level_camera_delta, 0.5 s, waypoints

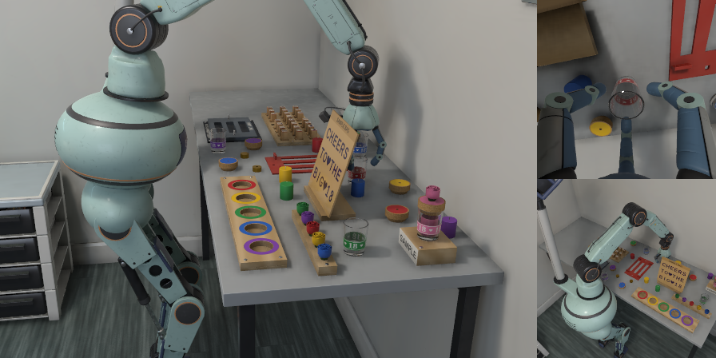R 232 532 1482, 0 100 0, 51 0 86, 66, tips 0 -41 146, 36 20 147, -36 20 147. Base. Camera 594, 0 37 93, 100 -1 0

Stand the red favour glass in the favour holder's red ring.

R500506500500500500480t500509500i490495500m510495500 B500500500
